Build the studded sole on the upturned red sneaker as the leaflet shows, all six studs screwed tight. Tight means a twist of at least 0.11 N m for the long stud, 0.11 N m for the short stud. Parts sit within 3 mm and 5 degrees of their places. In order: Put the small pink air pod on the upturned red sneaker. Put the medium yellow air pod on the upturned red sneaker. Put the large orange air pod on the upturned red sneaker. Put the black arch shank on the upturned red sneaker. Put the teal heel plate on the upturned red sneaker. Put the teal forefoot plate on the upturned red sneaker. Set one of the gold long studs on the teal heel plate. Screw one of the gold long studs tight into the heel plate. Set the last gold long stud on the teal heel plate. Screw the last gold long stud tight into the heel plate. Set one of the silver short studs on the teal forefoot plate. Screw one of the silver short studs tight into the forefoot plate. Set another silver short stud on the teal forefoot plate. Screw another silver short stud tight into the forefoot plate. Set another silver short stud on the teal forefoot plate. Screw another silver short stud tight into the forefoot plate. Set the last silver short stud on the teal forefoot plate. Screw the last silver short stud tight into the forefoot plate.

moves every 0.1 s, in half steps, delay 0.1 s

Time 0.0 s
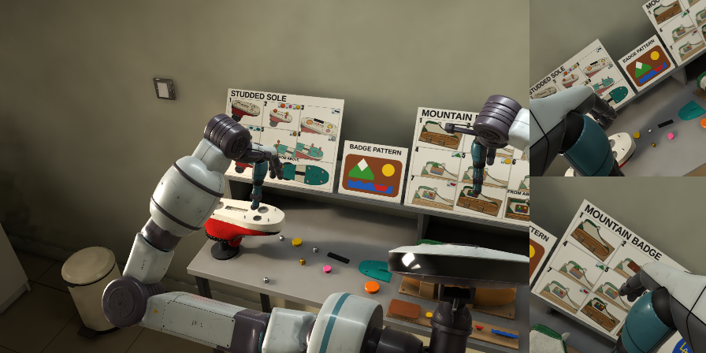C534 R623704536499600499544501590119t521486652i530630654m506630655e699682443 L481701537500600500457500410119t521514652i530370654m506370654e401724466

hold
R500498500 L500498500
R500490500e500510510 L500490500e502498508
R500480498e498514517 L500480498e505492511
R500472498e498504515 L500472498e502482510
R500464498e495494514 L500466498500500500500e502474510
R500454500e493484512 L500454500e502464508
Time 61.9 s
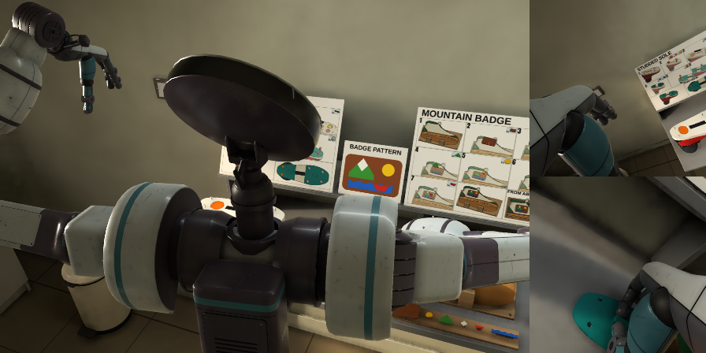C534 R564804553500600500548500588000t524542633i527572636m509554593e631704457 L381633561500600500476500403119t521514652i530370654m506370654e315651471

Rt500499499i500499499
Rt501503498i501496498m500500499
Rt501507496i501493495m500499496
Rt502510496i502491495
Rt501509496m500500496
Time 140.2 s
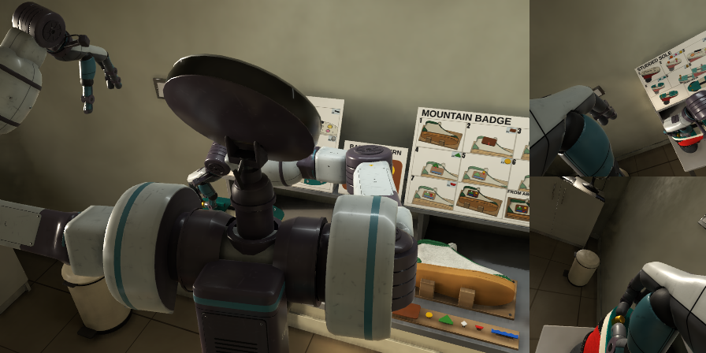C534 R427754592500600500435501576003t525540633i527573635m509554592e548687524 L381633561500600500476500403119t521514652i530370654m506370654e315651471

hold
Rm500500498
Rt500503499i501495498
Rt500504499m500500498
Ri501494497
Rt501505498
Ri501493497m500500499
Rt501506498m500500499
R502500499500512500500
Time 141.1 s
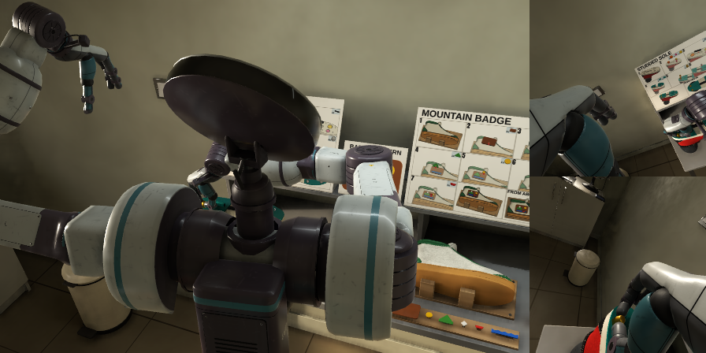C534 R427754592500600499435501576002t524541633i527573636m509554587e548687524 L381633561500600500476500403119t521514652i530370654m506370654e315651471

R502500499501526502500t501507497i502491496m500500498e496498500
R502502499503534501500
R502502499502536499500t502508496i502490495
R504502498500536500500
R504502500500536500500
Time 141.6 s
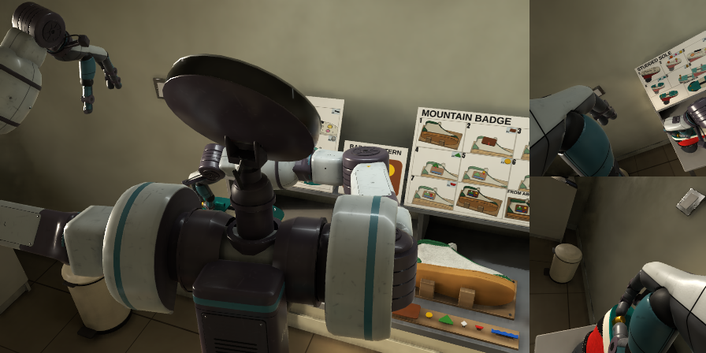C534 R427754592500600500456500590002t523542633i527573636m509554585e546687524 L381633561500600500476500403119t521514652i530370654m506370654e315651471

R504502500501536497500t503510496i501489494m500500499
R504502498501534497500e475500504
R504502500500528500500t503511495i502488493m500500498
R504502500500520500500
R504500500502514499500t505512495i503486493
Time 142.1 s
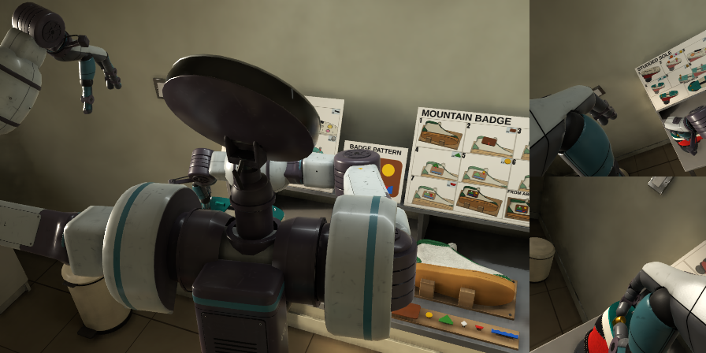C534 R427754592500600499483500599002t522542633i527573636m509554584e541689524 L381633561500600500476500403119t521514652i530370654m506370654e315651471

R504502500502514499500
R504502500500514500500
R504502500499514498500t505514494i502485492m500501499
R504502500499514498500
R504502500500512500500t505515493i502484491m500501498
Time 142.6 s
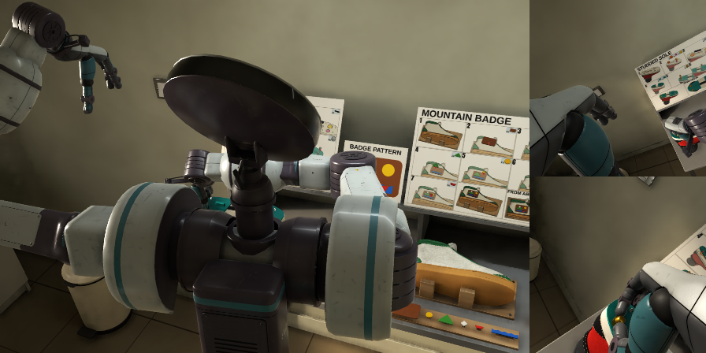C534 R427753591500600500494500600002t522542633i529573636m509555583e538690524 L381633561500600500476500403119t521514652i530370654m506370654e315651471

R502502499500512500500
R502502499500514500500t505516492i500483490
R499502498500514500500
R497502499500512500500t503517491i496483489m500500499
R496502500502508499500
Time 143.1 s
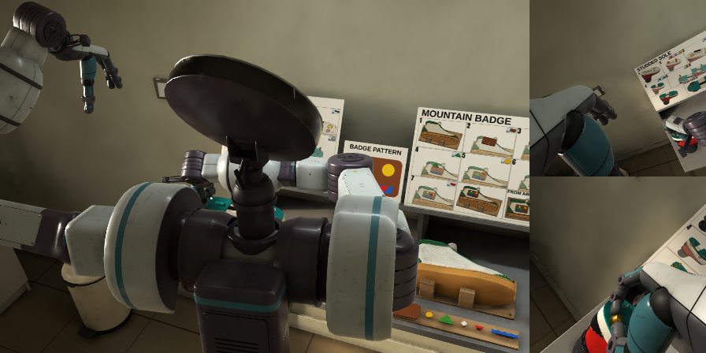C534 R428753591500600500506500600001t525541633i537570635m509556581e536691524 L382633561500600500476500403119t521514652i530370654m506370654e315651471

Rt505518491i495483489m500500498
hold
R502498499500500500500
hold
hold
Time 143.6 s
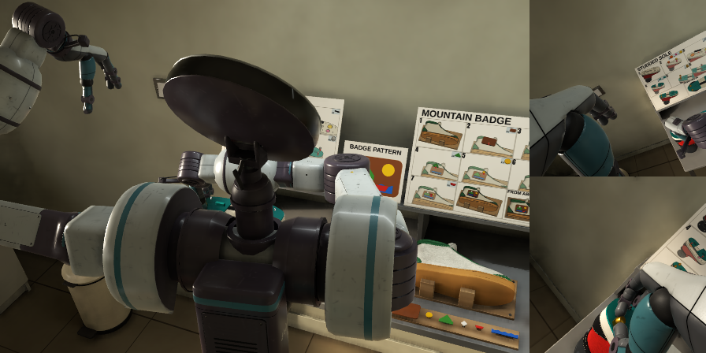C534 R427753591500600500507500600002t522542633i529573636m509556579e534691524 L381633561500600500476500403119t521514652i530370654m506370654e315651471

Rt508519490
hold
Rt507517491i502483489
Rt503508497i500492496
Rt500499500i501500500
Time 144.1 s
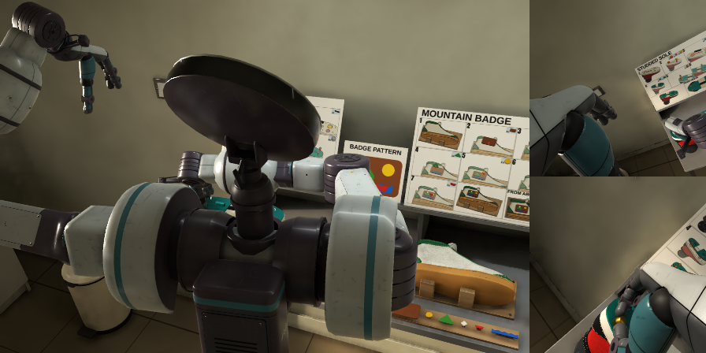C534 R427753591500600500507500600002t522542633i527573636m509556579e534691524 L381633561500600500476500403119t521514652i530370654m506370654e315651471

Ri501500500
Ri501501500
R503500501t500498500i500502500
Rt500497500i500503500
Rt500495500i499506499m500499502
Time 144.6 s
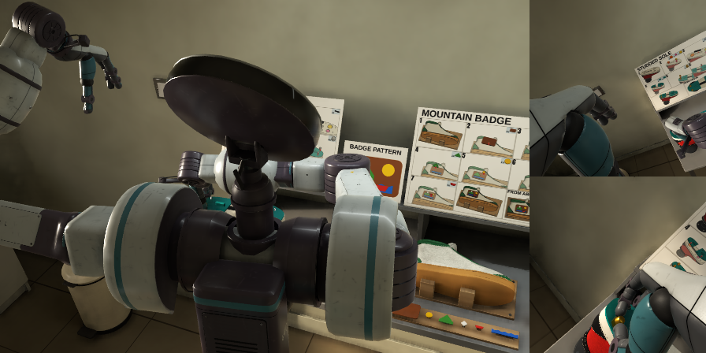C534 R427753591500600500507500600004t522540633i529574637m509556579e534691524 L381633561500600500476500403119t521514652i530370654m506370654e315651471

Rt501497500m500499507
Rt502499500i498503499m500500507
Rm499500508
Rm499500507
Rm500500506
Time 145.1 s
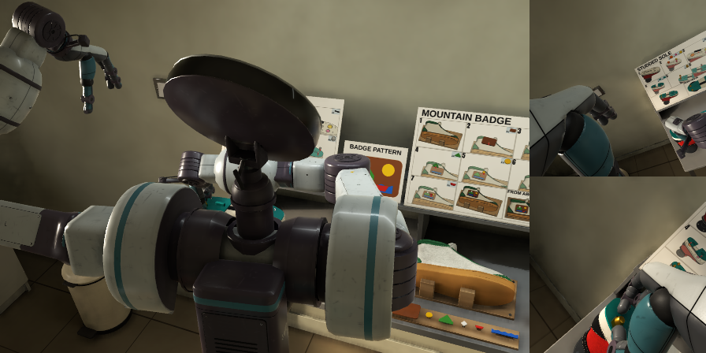C534 R427753591500600500507500600010t523537633i526580635m509555588e534691524 L381633561500600500476500403119t521514652i530370654m506370654e315651471

hold
hold
R504494500t500497500i499503500
R511488499500502500500
R521478497500504500500
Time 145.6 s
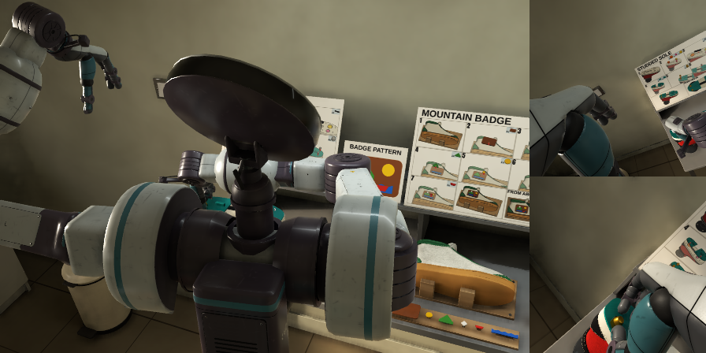C534 R428752591500600500508500600012t524536633i526581635m509555593e535691524 L381633561500600500476500403119t521514652i530370654m506370654e315651471

R535472493500506500500
R562468480500508500500e559488500
R588472466500510500500e586490494
R606480452498510501500e603496485
R613490443497510499500e608502477
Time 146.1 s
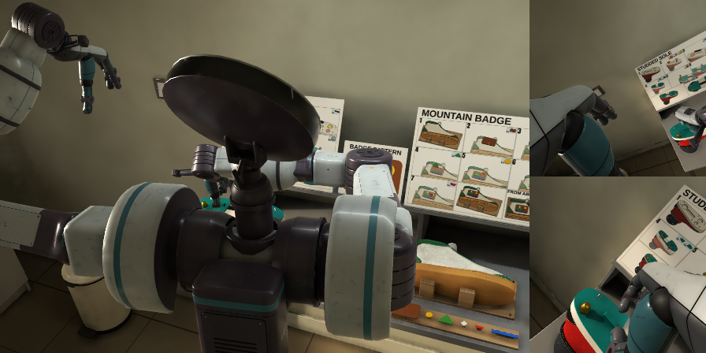C534 R443745586500600501515499599014t524534633i526583635m509555593e548689524 L381633561501600500476500403119t521514652i530370654m506370654e315652471

R613498441497508499500e609504470
R612502439497508499500e609506466
R612504439497508499500e606504460
R611508437497508499500e602504453
R612510439497508499500e601504447
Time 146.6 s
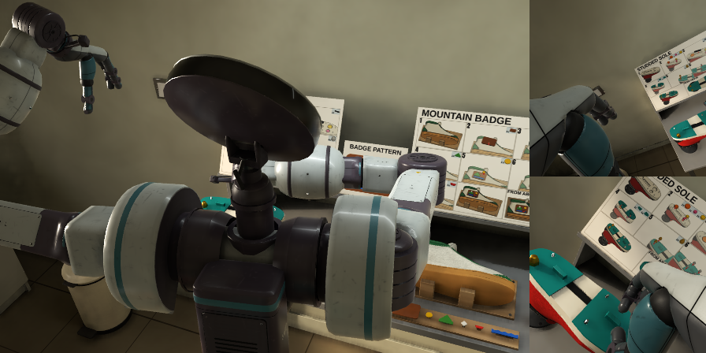C534 R474745570499600501522499597014t524534633i526583635m509555593e578690515 L381633561501600500476500403119t521514652i530370654m506370654e315652471

R612514439496508497500e597504440
R611520437496508497500e596504434
R611518440499508498500e597500427
R611520437499508498500e596500421
R611520437497508499500e593496415
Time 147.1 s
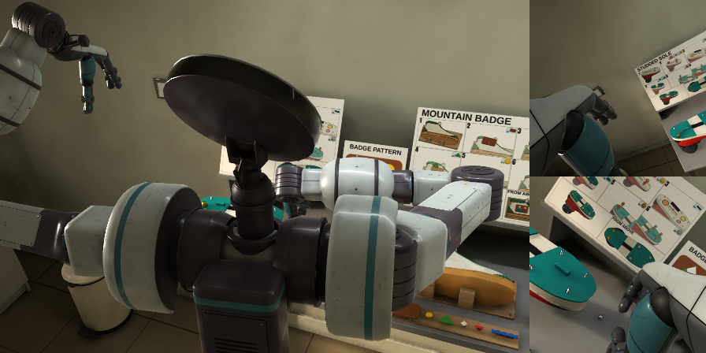C534 R504749553499600501529499596014t524534633i526583635m509555593e605691498 L381633561501600500476500403119t521514652i530370654m506370654e315651471

R611518440497508499500e591492407
R612518442497508499500e586488399
R613518441499508498500e582484392
R612518439499508498500e578482384
R610520438498508501500e571478379
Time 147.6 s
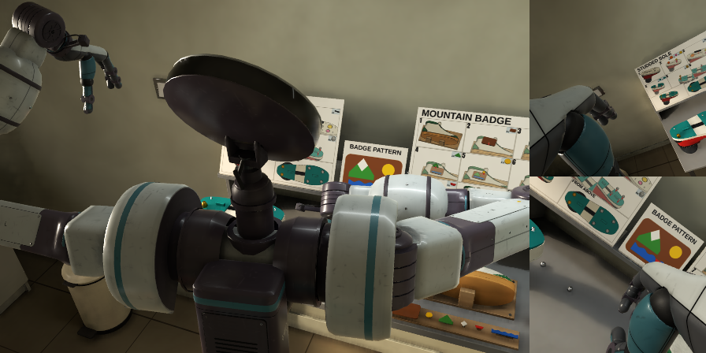C534 R534753537500600501536499593014t524534633i526583635m509555593e630689471 L381633561501600500476501403119t521514652i530370654m506370654e315651471

R610518442500508500500e565472376
R612518442499508498500e557468371
R611518440497508499500e548464367
R611516440498508501500e539460363
R611516440500508500500e530456363
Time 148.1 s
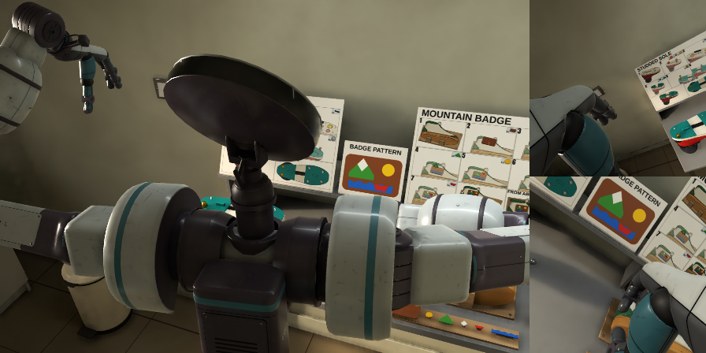C534 R564758520500600500543500590014t524534633i526583635m509555593e647681436 L381633561501600500476501403119t521514652i530370654m506370654e315652471

R611518440500508500500e520454366
R612516441500508500500e512450368
R612518442500508500500
R612516442500508500500
R612514441500508500500
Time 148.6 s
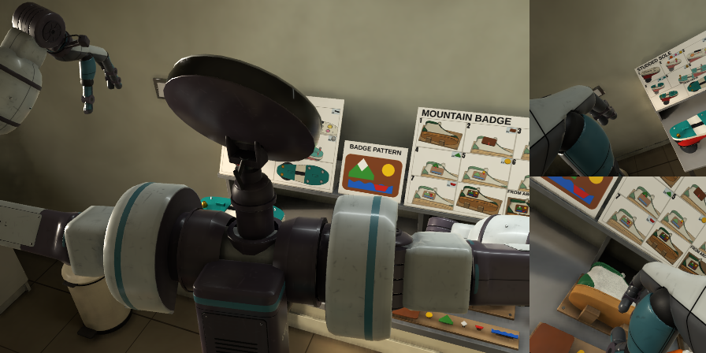C534 R594763504500600500549500587014t524534633i526583635m509555593e651668400 L381633561501600500476500403119t521514652i530370654m506370654e315652471

R612514442500508500500
R612516442500508500500
R613516441500508500500
R612516442500508500500e476466427
R613514443500508500500
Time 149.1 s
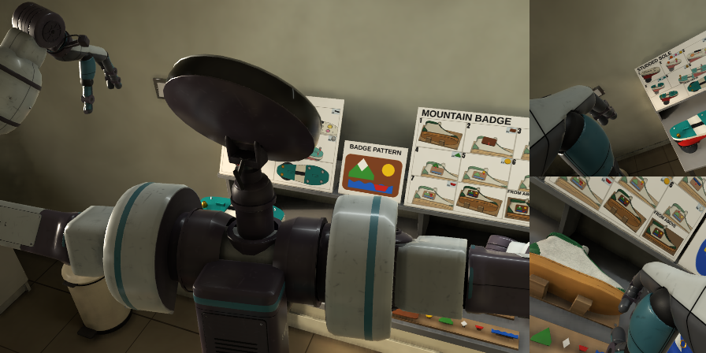C534 R625767488499600500555500583014t524534633i526583635m509555593e647655374 L381633561500600500476500403119t521514652i530370654m506370654e315652471

R613516443500508500500
R612518442500508500500
R613520443500508500500
R613522443500508500500
R612522446500508500500
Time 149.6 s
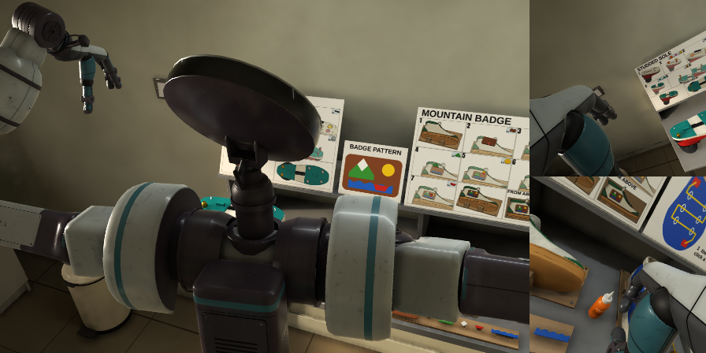C534 R655772473499600500561500579014t524534633i526583635m509555593e642647361 L381633561500600500476500403119t521514652i530370654m506370654e315652471

R612524446499508498500e495494491
R614526449499506498500e499502498
R614530454500506500500
R615536460502508499500
R613540466501508497500
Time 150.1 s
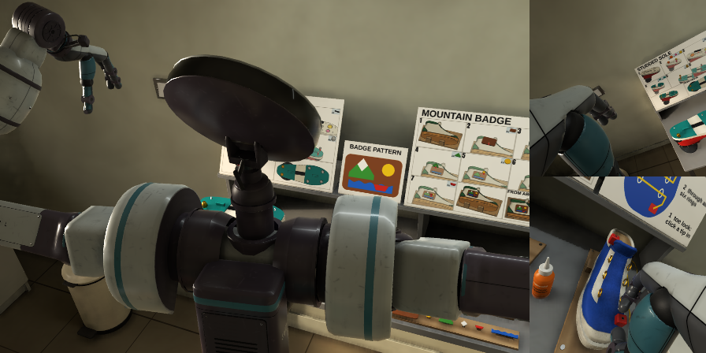C534 R686779459499600500566501575014t524534633i526583635m509555593e641645360 L381633561500600500476500403119t521514652i530370654m506370654e315652471

R611548469499508498500
R603552476499508498500
R583554485499508498500
R561548492499508498500
R535534497
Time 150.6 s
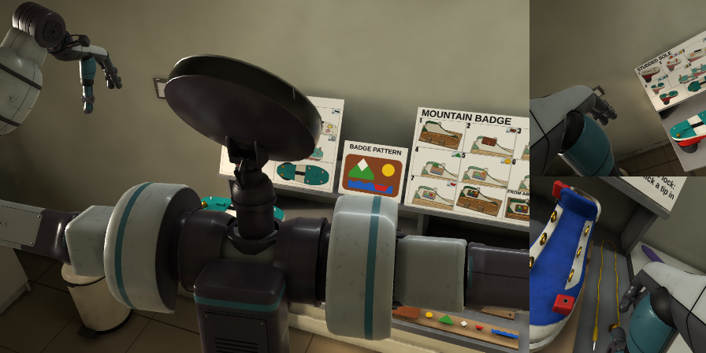C534 R712793452499600500571501570014t524534633i526583635m509555593e647652373 L381633561500600500476500403119t521514652i530370654m506370654e315652471

R518520499499504498500
R510510501
R505510502
R504506503
hold
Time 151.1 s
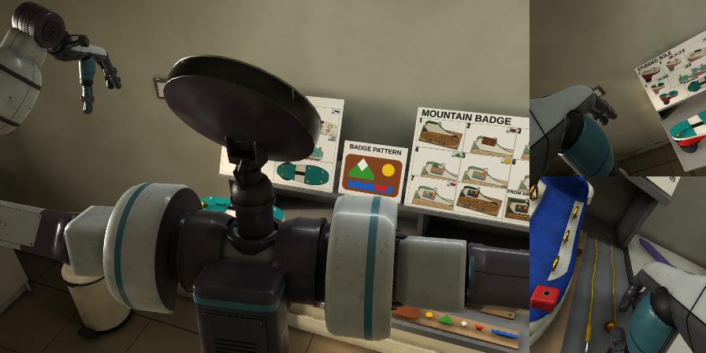C534 R716798452499600500573500568014t524534633i526583635m509555593e648658378 L381633561500600500476500403119t521514652i530370654m506370654e315652471

hold
hold
R499514498500502500500
R497530499
R499534503
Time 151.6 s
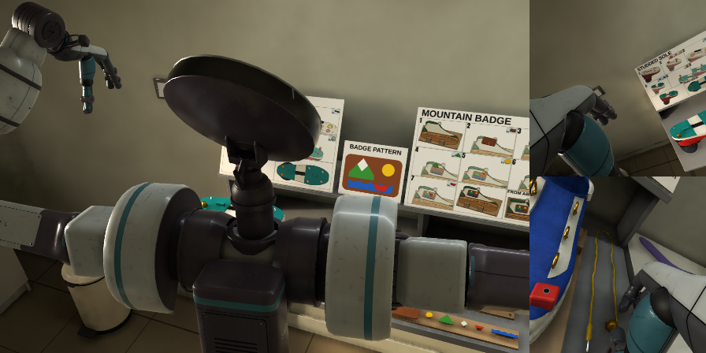C534 R716800452499600500574501568014t524534633i526583635m509555593e648659378 L381633561500600500476500403119t521514652i530370654m506370654e315652471

R502528504
R501518502
hold
hold
R499500498
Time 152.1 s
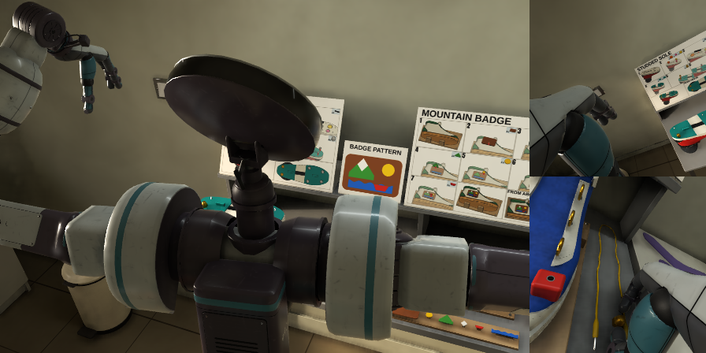C534 R716805452499600500574501568014t524534633i526582635m509555593e649663381 L381633561500600500476500403119t521514652i530370654m506370654e315652471

hold
hold
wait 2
Rt500503500i500497500
Rt501504500i501495500
R498502501
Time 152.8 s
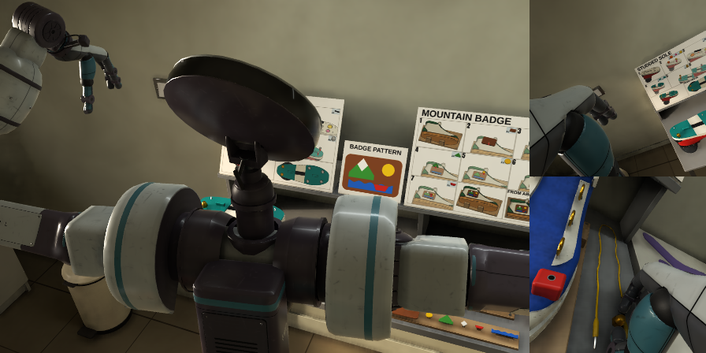C534 R716805452499600500574501568012t524536633i526581635m509555593e649662381 L381633561500600500476500403119t521514652i530370654m506370654e315652471

Rt500503500i500495500
Ri500495500
R500500500
Rt500502500i501495500
Rt500500499i500499499
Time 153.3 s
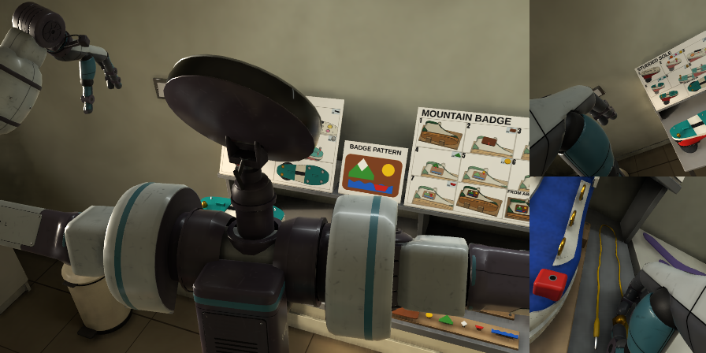C534 R716805452499600500574501568005t524539633i527574635m509555593e649663381 L381633561500600500476500403119t521514652i530370654m506370654e315652471

Rt501502499i501498499m500500497
Rt501504498i501497498m500499496
hold
Rt500505498i500495498m500500496
Rm500500496
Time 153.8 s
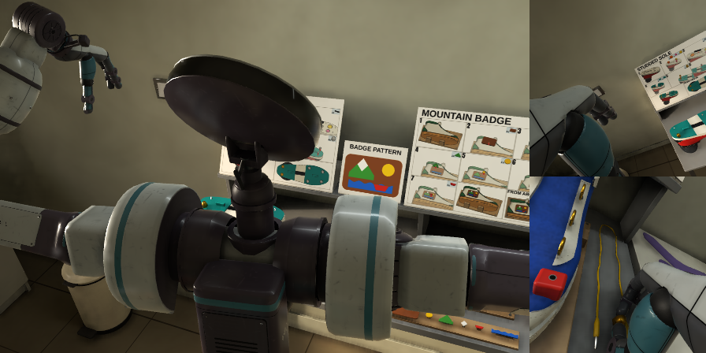C534 R716805452499600500574501568003t524540632i527573635m509554589e649663381 L381633561500600500476500403119t521514652i530370654m506370654e315652471

Rt501505499m500500496
Rm500500496
R498496501i501495498m500500496
R496490502499498498500m500500496
R495482503499496498500
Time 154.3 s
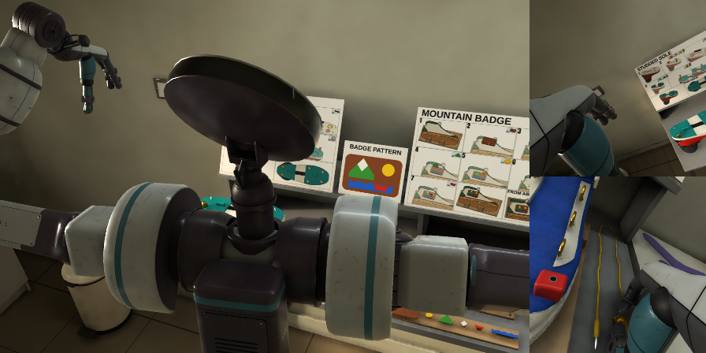C534 R716805452500600500574500568003t524540633i527573635m509554582e649662381 L381633561500600500476500403119t521514652i530370654m506370654e315652471

R490472503500494500500t501505498m500501497
R480456504501490502500
R465438507501484502500e489456463 Le499500498
R451426511500480500500e485444456
R427424517501476502500
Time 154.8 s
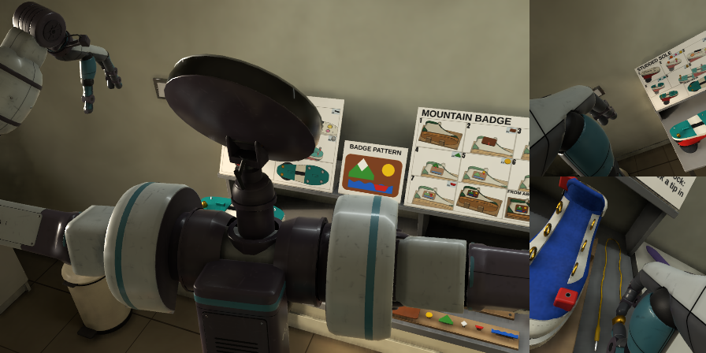C534 R710793454500600500567500575003t524540633i527573635m509555579e647655375 L381633561500600500476500403119t521514652i530370654m506370654e315652471

R406430519501474502500
R394440531501474502500
R387452539501474502500
R383464544499474503500
R384472550499474503500
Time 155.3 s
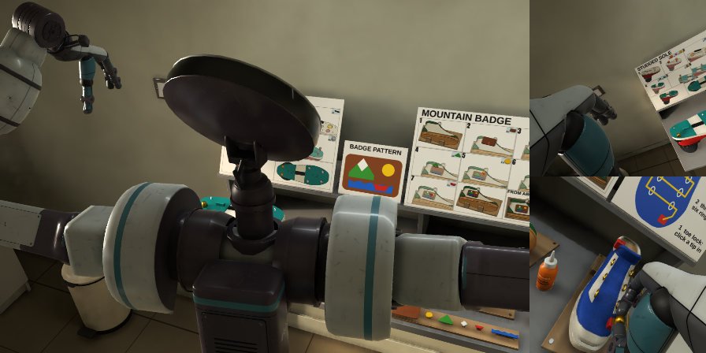C534 R684776462501600500547500588003t524540633i527573635m509555579e643641365 L381633561500600500476500403119t521514652i530370654m506370654e315651471

R384478554501474502500
R385480556501472502500
R386482558499472503500
R386484558499474503500e509514516
R387484559500474500500
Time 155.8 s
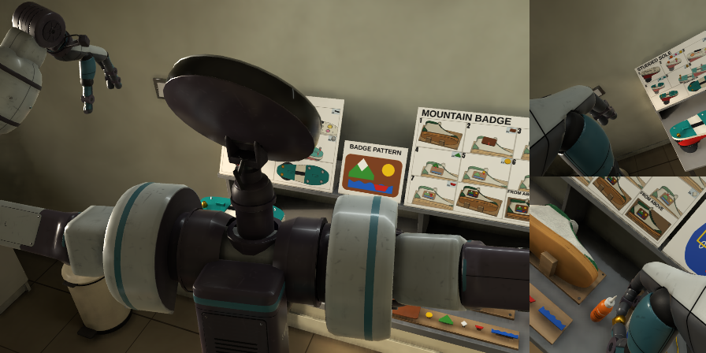C534 R654770476500600500524500597003t524540633i527573635m509555579e643639365 L381633561500600500476500403119t521514652i530370654m506370654e315651471

R389484560500474500500
R388486559499472503500
R389486560501474502500
R389486560500474500500
R389484560500474500500
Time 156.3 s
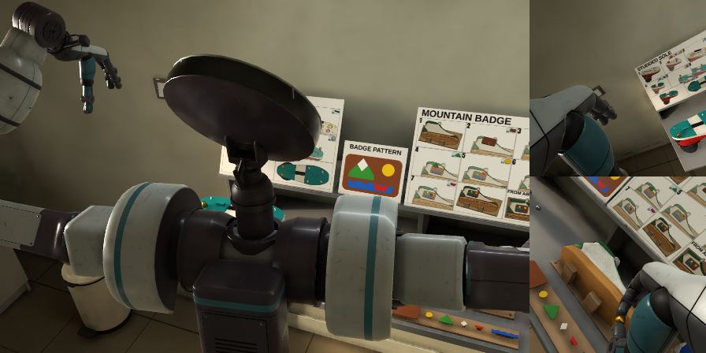C534 R623766493501600500500500600003t524540633i527573635m509555579e646647372 L381633561500600500476500403119t521514652i530370654m506370654e315651471

R389484560501474502500
R389486560501474502500
R390486562500474500500
R390484562500474500500
R390486562501474502500
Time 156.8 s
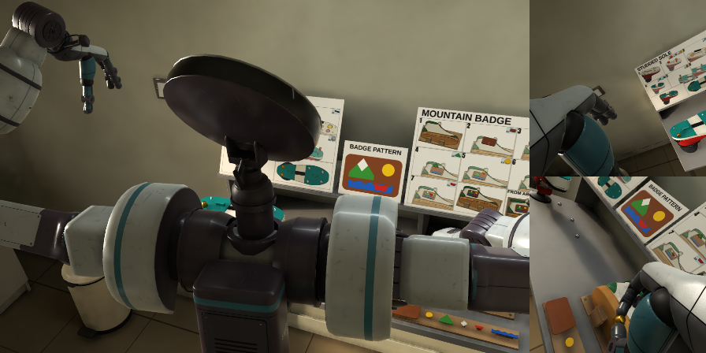C534 R593762509501600500475500597003t524540633i527573635m509555579e650662388 L381633561500600500476500403119t521514652i530370654m506370654e315651471

R389486560501476502500e501566593
R389484560500476500500
R390484562500474500500
R390486562500474500500
R390486562500476500500
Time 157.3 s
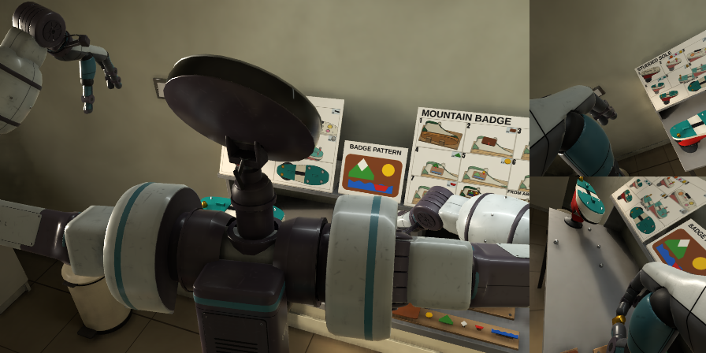C534 R563758525501600500453501588003t524540633i527573635m509555579e650681414 L381633561500600500476500403119t521514652i530370654m506370654e315651471

R391484564501476502500e467548618
R393484563501476502500e460540620
R392482561502476499500e454536621
R390484562500474500500e445532621
R391480564501474502500e440524619
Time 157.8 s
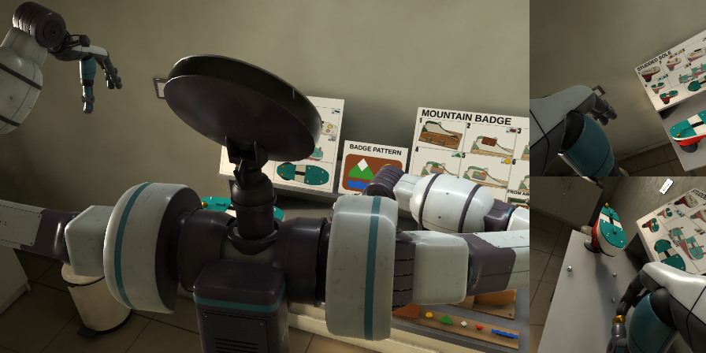C534 R534754542501600500434501575003t524540633i527573635m509555579e640695446 L381633561500600500476500403119t521514652i530370654m506370654e315651471

R391480564501476502500e433518616
R392484561500476500500e427516613
R394480565502476499500e421508607
R391482564503476501500e417502602
R390484562501476502500
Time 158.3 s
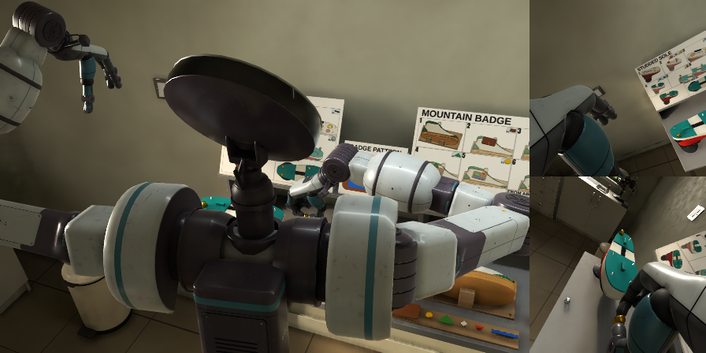C534 R505749560501600500418501557003t524540633i527573635m509555579e621699478 L381633561500600500476500403119t521514652i530370654m506370654e315651471

R393484563501474502500
R394486565501474502500
R392488566501476502500
R391492564502476499500
R391494564502476499500e384482572
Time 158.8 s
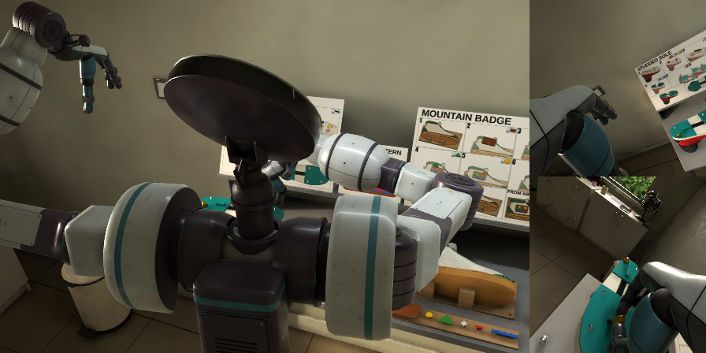C534 R475745577500600499407500536003t524540633i527573635m509555579e595699503 L381633561500600500476500403119t521514652i530370654m506370654e315651471

R389496565503476501500e382470567
R391498564503474501500e373474560
R393504563503474501500e361484550
R397508561501474502500e356484542
R404510554502474499500e360464535
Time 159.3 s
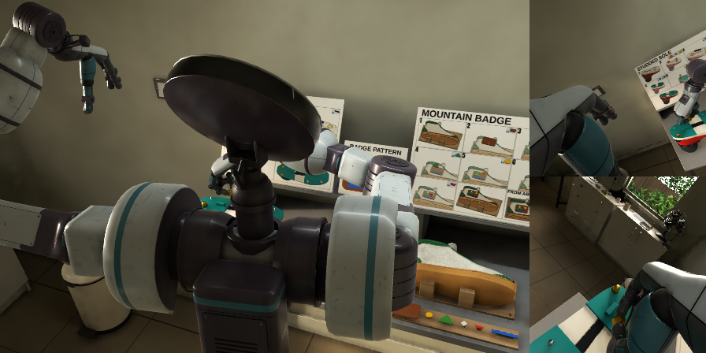C534 R445745594500600499401500512003t524540633i527573635m509555579e560694520 L381633561500600500476500403119t521514652i530370654m506370654e315651471

R427520537502474499500e384460525
R451522522503478501500e414470513
R478518510503486501500e452490503
R493510504503492501500e478500501
R498510501502496499500e488504500
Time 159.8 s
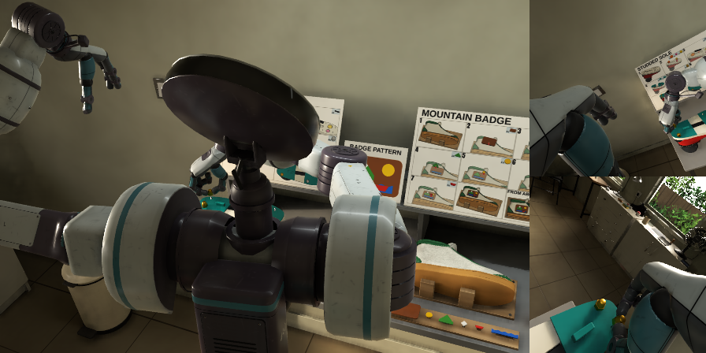C534 R430749601500600500400500493003t524540633i527573635m509555579e532686525 L381633561500600500476500403119t521514652i530370654m506370654e315651471

R498510501502496499500e488504500
R496506500e493502499
Re498500501
hold
hold
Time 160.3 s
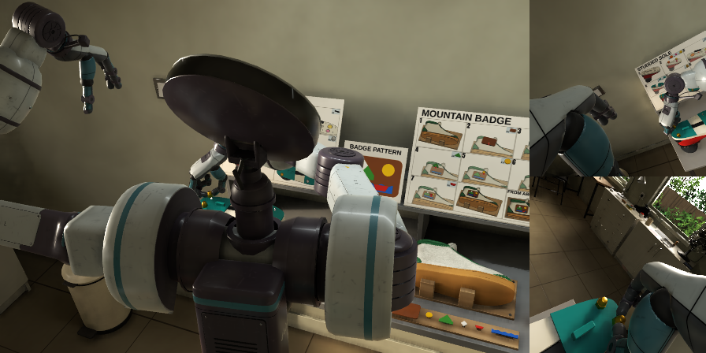C534 R430751602500600500400500490003t524540633i527573635m509555579e529687525 L381633561500600500476500403119t521514652i530370654m506370654e315651471

R502498504
R503500505
R502504504
R501508502
R498508501
